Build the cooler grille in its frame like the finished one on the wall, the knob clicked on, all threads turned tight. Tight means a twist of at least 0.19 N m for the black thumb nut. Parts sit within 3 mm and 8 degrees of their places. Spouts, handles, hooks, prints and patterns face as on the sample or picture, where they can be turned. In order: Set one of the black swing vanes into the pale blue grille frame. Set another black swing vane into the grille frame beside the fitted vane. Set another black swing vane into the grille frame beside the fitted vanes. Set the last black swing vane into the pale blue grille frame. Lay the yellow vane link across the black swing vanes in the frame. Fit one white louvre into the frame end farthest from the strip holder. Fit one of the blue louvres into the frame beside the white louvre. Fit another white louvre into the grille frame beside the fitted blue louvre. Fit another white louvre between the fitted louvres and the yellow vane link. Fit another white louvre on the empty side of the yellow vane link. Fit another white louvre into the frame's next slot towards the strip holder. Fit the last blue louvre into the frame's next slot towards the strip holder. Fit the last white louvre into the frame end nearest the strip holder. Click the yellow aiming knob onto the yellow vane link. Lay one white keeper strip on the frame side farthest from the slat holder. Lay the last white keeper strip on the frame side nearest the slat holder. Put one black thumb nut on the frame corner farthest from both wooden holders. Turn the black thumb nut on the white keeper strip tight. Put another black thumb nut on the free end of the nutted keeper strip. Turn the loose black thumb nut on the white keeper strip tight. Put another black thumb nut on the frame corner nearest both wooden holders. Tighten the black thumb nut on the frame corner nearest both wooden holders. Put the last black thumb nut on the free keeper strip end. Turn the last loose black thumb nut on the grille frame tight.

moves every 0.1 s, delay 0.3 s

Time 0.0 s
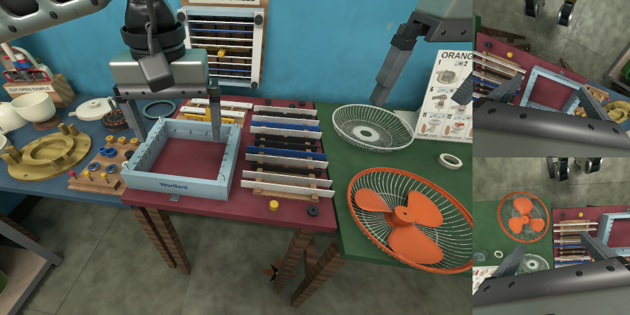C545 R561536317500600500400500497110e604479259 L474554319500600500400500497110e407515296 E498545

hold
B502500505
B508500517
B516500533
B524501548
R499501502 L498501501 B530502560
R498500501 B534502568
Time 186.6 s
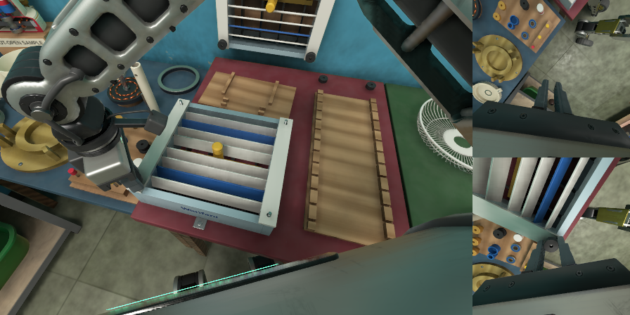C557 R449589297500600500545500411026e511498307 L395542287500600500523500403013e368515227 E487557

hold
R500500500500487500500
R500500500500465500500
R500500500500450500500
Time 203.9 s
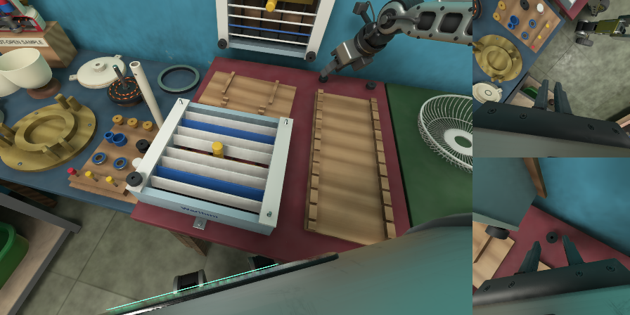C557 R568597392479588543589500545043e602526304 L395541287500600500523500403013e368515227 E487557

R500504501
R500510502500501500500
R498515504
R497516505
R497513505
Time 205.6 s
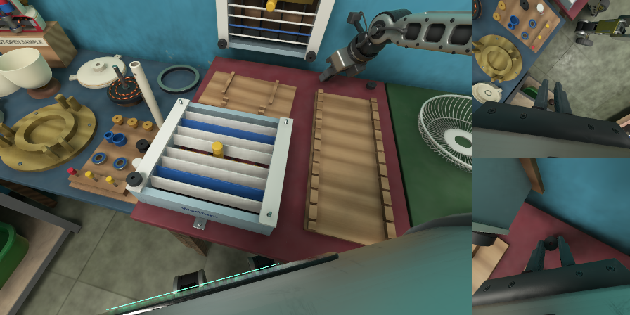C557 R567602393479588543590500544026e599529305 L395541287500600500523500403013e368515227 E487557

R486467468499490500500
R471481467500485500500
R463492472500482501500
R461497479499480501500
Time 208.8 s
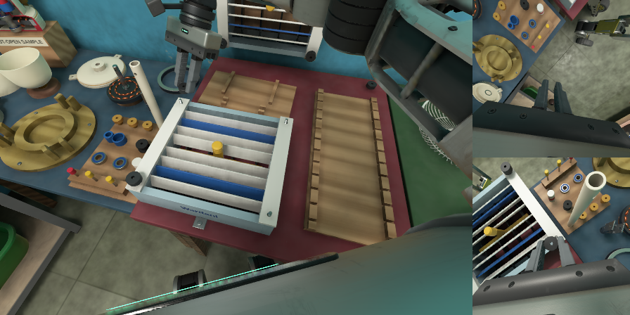C557 R465579350471588461420500560026e536526322 L395541287500600500523500403013e368515227 E487557

hold
R500501501500500500500
R500500501
R500500500
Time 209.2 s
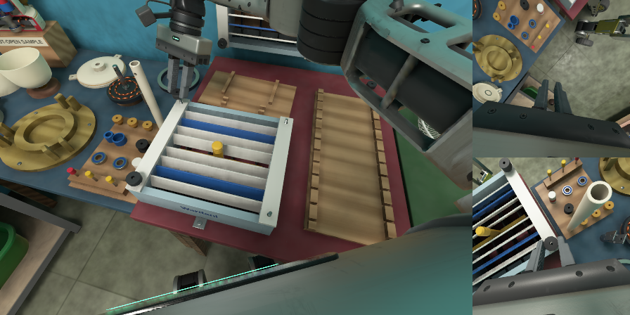C557 R462582350473588460417500556026e527528320 L395541287500600500523500403013e368515227 E487557

hold
R501502501
R501505501
R501507500499500500500
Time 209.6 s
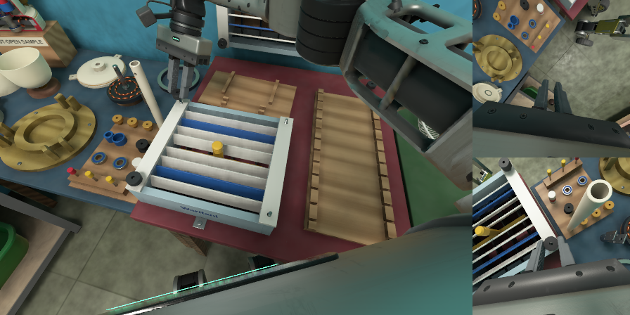C557 R463583350473588460417500556026e527528320 L395541287500600500523500403013e368515227 E487557

R500507500
R500507500
R500506500
hold
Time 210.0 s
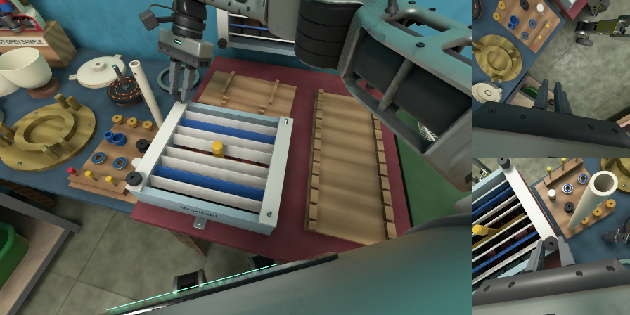C557 R463585350473588460417500556026e527529320 L395541287500600500523500403013e368515227 E487557

hold
R500500500
hold
hold
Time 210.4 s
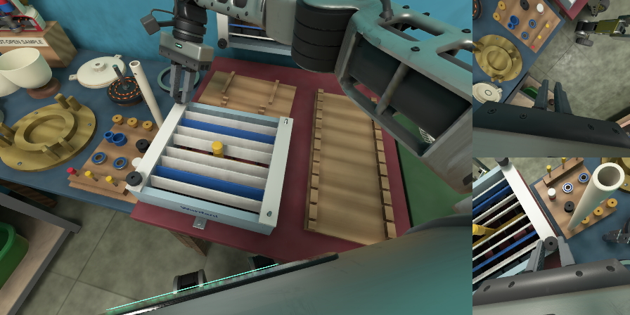C557 R463586350473588460417500556026e526530319 L395541287500600500523500403013e368515227 E487557

hold
R500500500500500500511
hold
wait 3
R500501500502500499500
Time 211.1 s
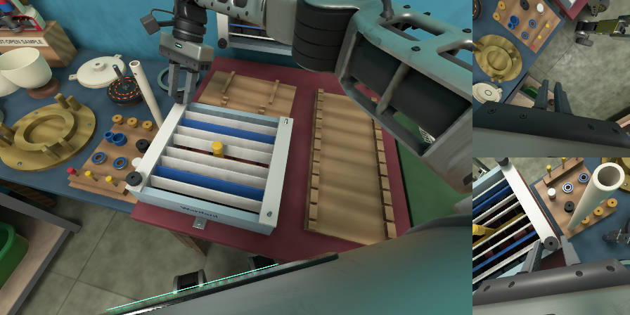C557 R463586350473588460417500556037e526530319 L395541287500600500523500403013e368515227 E487557

R500502500504500497500
R500502500508500494500
R500502500512500492500
R500501500515500491500
R501501501516500490500
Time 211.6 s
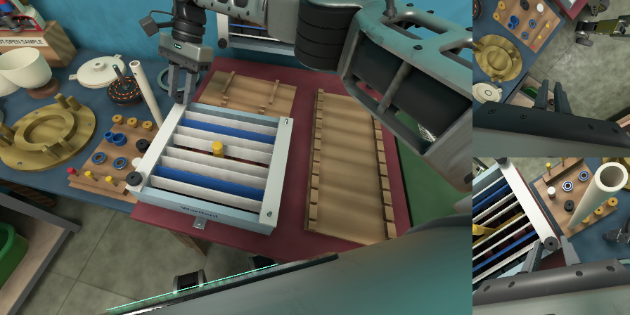C557 R463586350475589462417500556037e527530320 L395541287500600500523500403013e368515227 E487557

R501501500516500489500
R500500500515500490500
R500499500512500492500
R500500500508500495463
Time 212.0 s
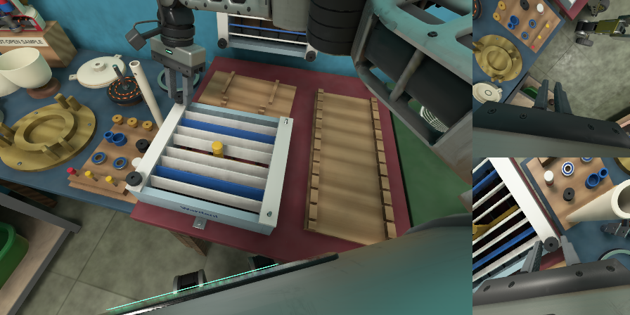C557 R463587350487597481417500556037e529524321 L395541287500600500523500403013e368515227 E487557

hold
R501500500501500499500
hold
hold
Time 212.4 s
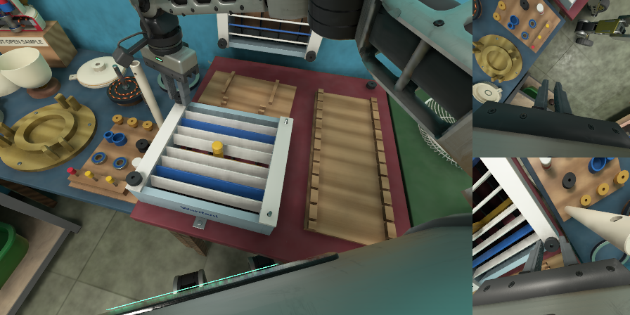C557 R463587350499600499417500556026e528519320 L395541287500600500523500403013e368515227 E487557

R501500500500519499500
R501500500500539499500
R501500500500548499500
R501500500500548499500
R501500500499548499500
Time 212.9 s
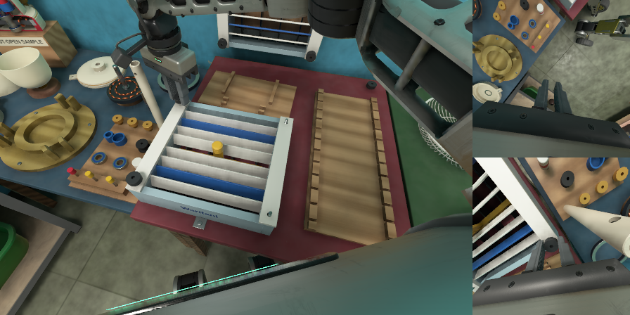C557 R463587350499600500423500563026e528519320 L395541287500600500523500403013e368515227 E487557

R501500500499548499500
R501500499499548499500
R501501499499548499500e497495498
R501501499498548499500
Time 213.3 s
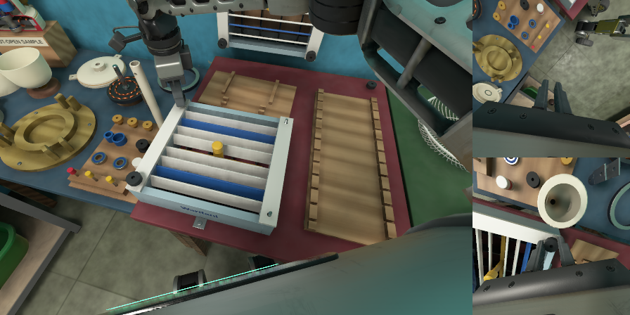C557 R463587350499600500482499598026e527518320 L395541287500600500523500403013e369515227 E487557

R501501499498548500500
R501501499498548500500
R501501498498545500511
R501501498498529500500
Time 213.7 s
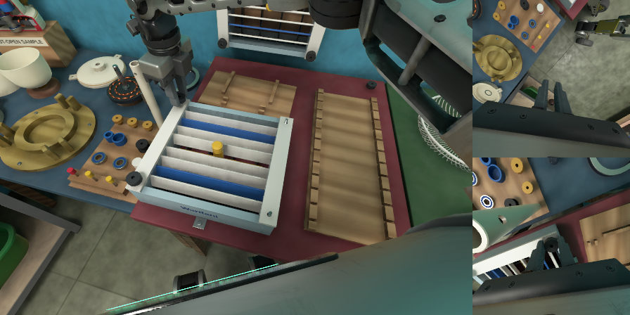C557 R463587351500600501549499587026e526516319 L395541287500600500523500403013e368515227 E487557

R500500499
hold
hold
R500500500500500500500
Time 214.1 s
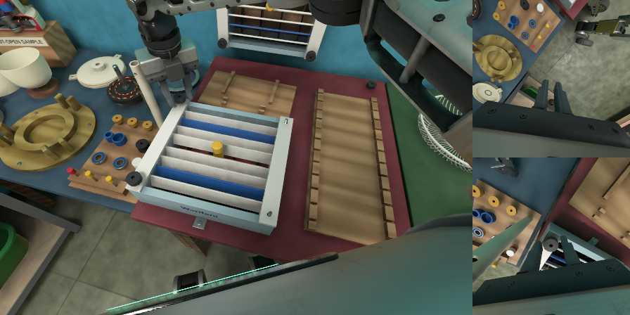C557 R463587350500600500589500545037e526515319 L395541287500600500523500403013e368515227 E487557

hold
hold
R500499500500478500500
R500499500500456501500
R500500500500447501500
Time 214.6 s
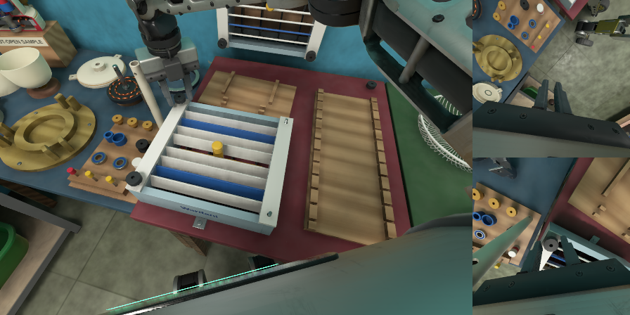C557 R463587350500600500590500544037e526515319 L395541287500600500523500403013e368515227 E487557

R500501500500447500500
R500501500500446500500
R500500500500446500500e500501500
R500500500500446500500
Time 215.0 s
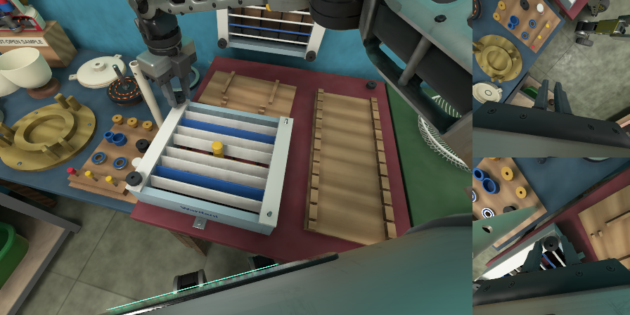C557 R463587350499600500550501587037e527516319 L395541287500600500523500403013e368515227 E487557

R499500500500450500463
R500500500500468500500
hold
hold
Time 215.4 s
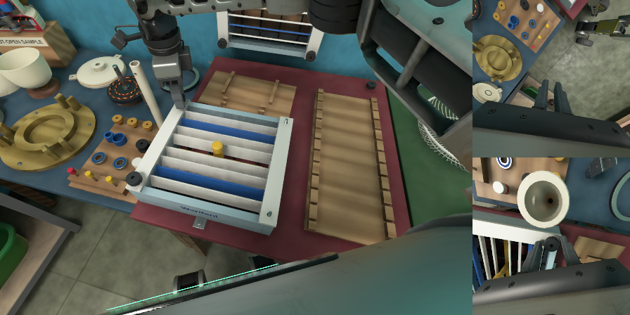C557 R463587350500600499474501597036e527518320 L395541287500600500523500403013e368515227 E487557

hold
R500500499500523500500
R500500499500545500500
R500500499500555500500
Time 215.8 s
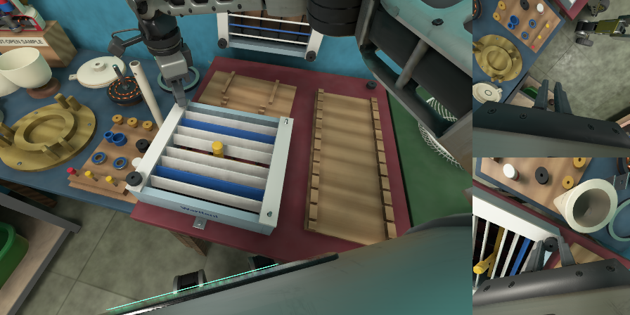C557 R463587350500600500456500590026e527518320 L395541287500600500523500403013e368515227 E487557

R500500499500555500500
R500500499500555500500
R500500499500556500500e498494499
R500500499500556500500
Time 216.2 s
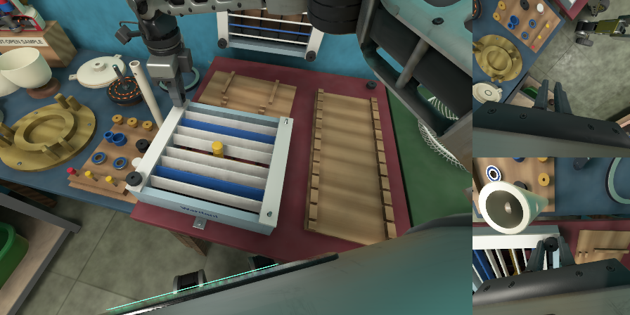C557 R463587350500600500515500599026e527518319 L395541287500600500523500403013e368515227 E487557

R500500499500552500511
R500500499500534500500
R500500500500514500500
hold
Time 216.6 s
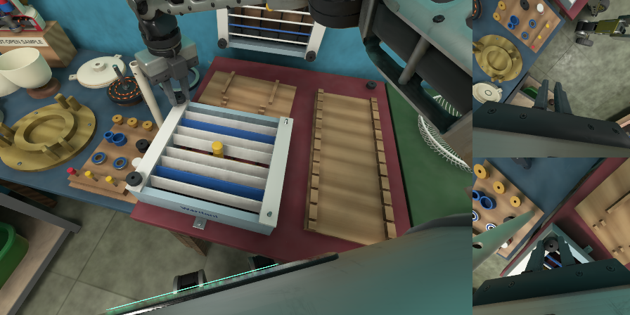C557 R463587350500600500581500558029e526516319 L395541287500600500523500403013e368515227 E487557

hold
R500500500500480500500
R500500500500461500500
R501500500500453500500
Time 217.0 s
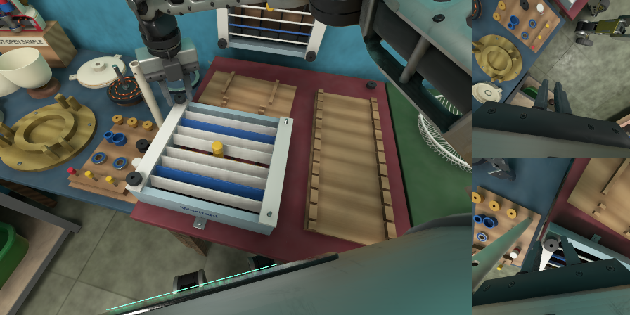C557 R463588350500600500592500540037e526515319 L395541287500600500523500403013e368515227 E487557

R501500501500452500500
R500500500500452500500
R500500500500452500500
R500500500500452500500
